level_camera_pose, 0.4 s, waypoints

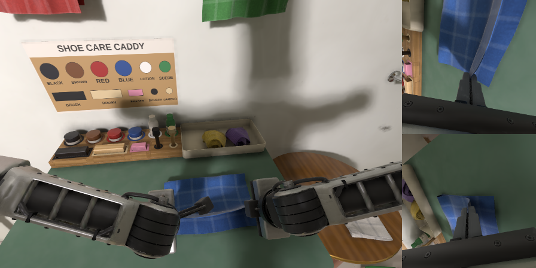R 132 440 285, -8 82 57, 10 57 -81, 2. L -81 442 258, -7 82 57, 10 57 -81, 2. Base. Head -10 37. Camera 1266, 0 60 80, 100 0 0
R533610321492582557510557419002 L480611315493582557510557419002 B500500500 E500500

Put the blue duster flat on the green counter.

R533614319493582556511557418004 L480614312493582556511557418004
